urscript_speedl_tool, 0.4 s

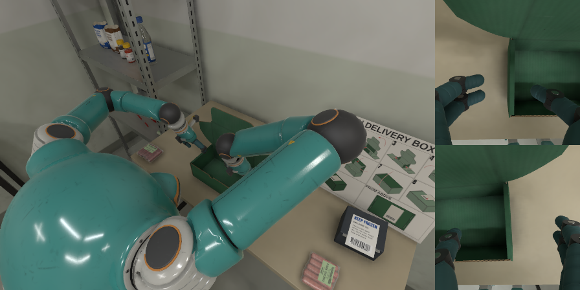R 44 668 523, 20 94 29, 75 4 -65, 126, tips 0 -74 146, 12 73 147, -12 73 147. L -134 668 679, 25 94 23, 74 -3 -67, 60, tips 0 39 137, 12 -38 138, -12 -37 138. Base. Camera 1573, -5 70 72, 100 7 0

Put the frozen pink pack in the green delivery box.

speedl(in_tool([-0.015, 0.064, -0.003, 0.00, -0.03, -0.02]), a=5) # right
rq_move(7) # right
set_thumb([0.000, 0.015, 0.001]) # right
set_index([0.000, -0.010, 0.000]) # right
set_middle([0.000, -0.010, 0.000]) # right
speedl(in_tool([-0.014, -0.041, -0.006, 0.09, -0.02, -0.27]), a=5) # left
rq_move(104) # left
set_thumb([0.000, 0.026, 0.021]) # left
set_index([0.000, -0.025, 0.020]) # left
set_middle([0.000, -0.022, 0.020]) # left
set_base([0.000, 0.000, 0.000])
